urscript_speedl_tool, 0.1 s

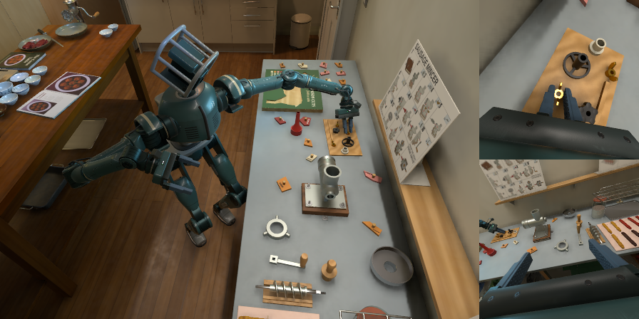R -198 779 661, 91 40 -10, -11 0 -99, 110. L 520 1091 1210, 9 82 -56, -99 0 -17, 17. Base. Camera 1118, -4 73 69, 100 5 0

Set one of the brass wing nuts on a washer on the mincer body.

speedl(in_tool([0.000, 0.000, 0.000, 0.00, 0.00, 0.00]), a=5) # right
rq_move(0) # right
speedl(in_tool([0.069, 0.020, -0.099, 0.00, 0.00, 0.00]), a=5) # left
rq_move(233) # left
set_base([0.000, 0.000, 0.00])
